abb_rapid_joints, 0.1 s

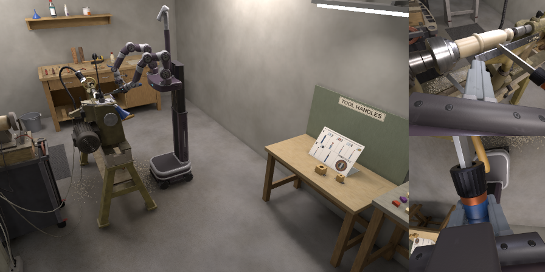R joints 4 14 52 78 21 48 -21, 410 -151 471, -16 28 -95, -1 -96 -28, 35. L joints -10 -4 84 77 146 47 14, 513 15 531, 74 -55 -38, -60 -80 -1, 0. Torso joints 975. Base. Camera 989 2731 1524, -41 -77 -49, -88 47 0
T_ROB_R: MoveAbsJ [3.6,14.2,52.1,78.3,21.4,47.8,-20.6], vmax, fine, tool0;
T_ROB_R: g_MoveTo 35.3;
T_ROB_L: MoveAbsJ [-10.0,-4.3,83.7,77.1,145.5,47.1,13.7], vmax, fine, tool0;
T_ROB_L: g_MoveTo 0.0;
Set_torso [975.2];
Set_base [0.0,0.0,0.0];

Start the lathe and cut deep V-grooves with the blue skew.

T_ROB_R: MoveAbsJ [3.5,14.8,51.8,77.8,21.2,48.3,-20.0], vmax, fine, tool0;
T_ROB_R: g_MoveTo 0.1;
Set_base [-0.1,0.1,0.0];
